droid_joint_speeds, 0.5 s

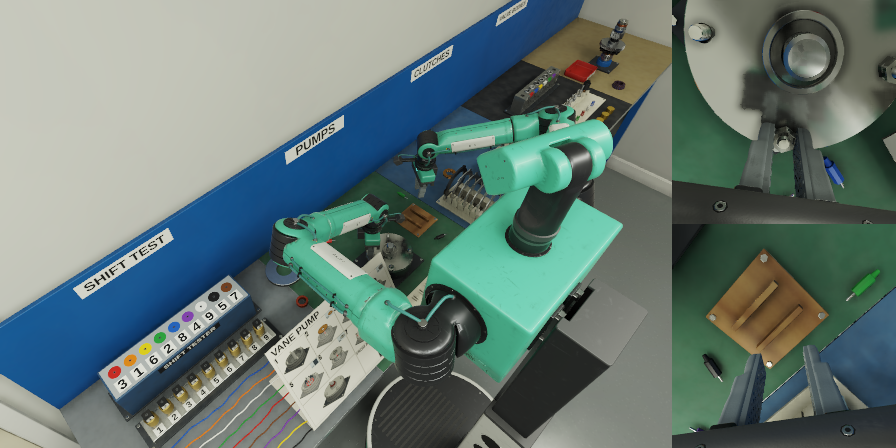R joints 66 62 -87 103 -106 74 -14, 537 -373 139, 0 0 -100, 83 -56 0, 32. L joints 79 0 -116 82 -98 63 -46, 508 -95 75, 0 0 -100, -74 68 0, 16. Torso joints 837. Base. Camera -68 572 1273, 47 -42 -77, -69 -73 -2

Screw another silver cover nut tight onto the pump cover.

[0.00, 0.00, 0.00, 0.00, 0.00, 0.00, 0.00, 0.71, 0.05, -0.03, -0.07, 0.00, 0.05, -0.05, -2.08, 1.00, 0.000, 0.000, 0.000, 0.000]
